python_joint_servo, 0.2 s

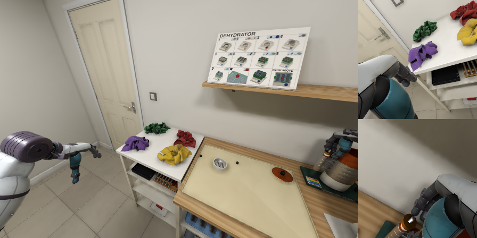R joints 62 53 -26 65 49 -69 9, 815 -674 218, 3 -1 -100, 96 -26 3, 30, tips 22 32 153, 33 82 154, 9 82 154. L joints -9 46 43 131 53 -91 15, 418 550 212, 0 1 -100, -98 -18 0, 119, tips 21 14 152, 30 -130 154, 6 -130 154. Torso joints 556. Base. Camera 133 21 684, 86 22 -47, 25 -97 0
right.servo_j([1.074, 0.931, -0.446, 1.137, 0.863, -1.198, 0.162])
right.gripper.move(0.030)
right.move_thumb(0.022, 0.032, 0.153)
right.move_index(0.033, 0.082, 0.154)
right.move_middle(0.009, 0.082, 0.154)
left.servo_j([-0.163, 0.802, 0.747, 2.291, 0.923, -1.591, 0.256])
left.gripper.move(0.119)
left.move_thumb(0.021, 0.014, 0.152)
left.move_index(0.030, -0.130, 0.154)
left.move_middle(0.006, -0.130, 0.154)
torso.move(0.556)
base.move(0.000, 0.000, 0.000)

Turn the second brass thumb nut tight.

right.servo_j([1.088, 0.908, -0.459, 1.142, 0.834, -1.205, 0.185])
right.gripper.move(0.032)
right.move_index(0.033, 0.084, 0.154)
right.move_middle(0.009, 0.084, 0.154)
left.servo_j([-0.163, 0.801, 0.748, 2.290, 0.923, -1.590, 0.255])
